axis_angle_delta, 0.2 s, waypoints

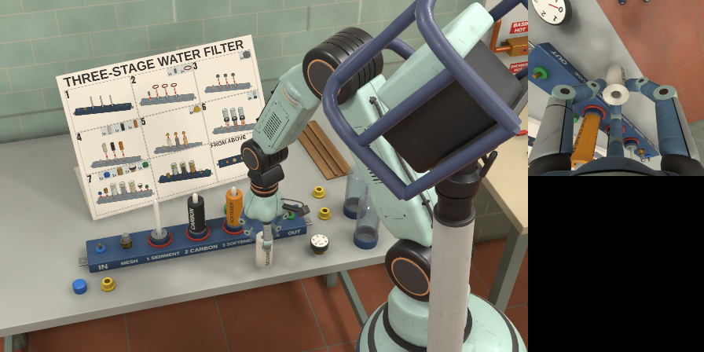R 339 -174 83, 0 0 -100, 57 82 0, 31, tips 0 -24 146, 21 11 146, -19 11 146. Base. Camera -3 930 1266, 22 -72 -65, -95 -30 1

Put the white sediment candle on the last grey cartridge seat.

position: 1.4 0.5 1.7; gripper: 1.6; thumb: 0.0 1.2 -0.5; index: -1.5 -0.8 -0.7; middle: 1.6 -0.9 -0.8
